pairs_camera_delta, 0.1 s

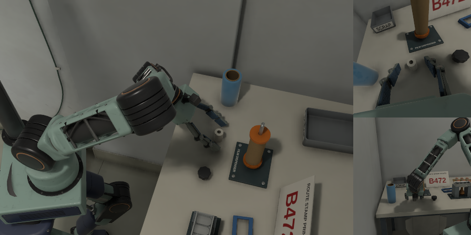R 121 48 1285, 70 56 44, -29 79 -54, 80. Base. Camera 1116, -1 -56 -83

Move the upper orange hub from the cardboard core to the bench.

position x=-10 y=-8 z=-8 rotation rx=+0.0 ry=-0.1 rz=+0.0 | base forward=+0 left=+0 turn_left=+0.0
